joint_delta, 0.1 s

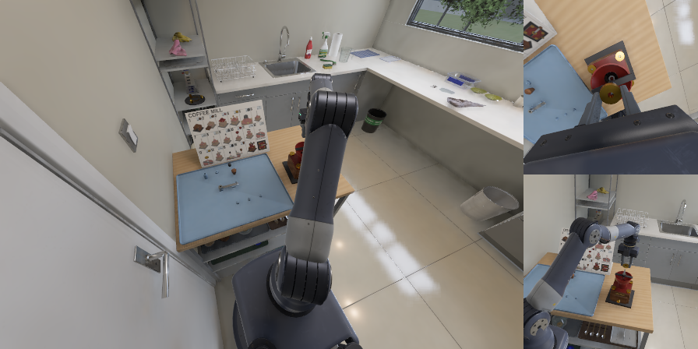R joints 34 50 46 0 84 -19, 552 -330 245, -1 0 -100, -26 -97 0, 37. Torso joints 546. Base. Camera 14 123 748, 60 -24 -77, -38 -93 0

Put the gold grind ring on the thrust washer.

R504486541500473496488 B500500500
